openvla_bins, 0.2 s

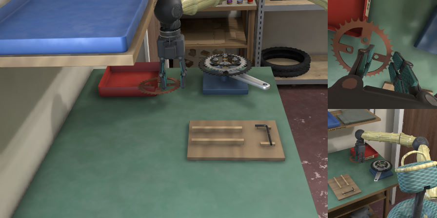R 31 -90 1323, 8 89 45, 99 -3 -11, 46. Camera 667, -6 -86 -51

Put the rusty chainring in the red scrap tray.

97 112 156 131 128 127 90
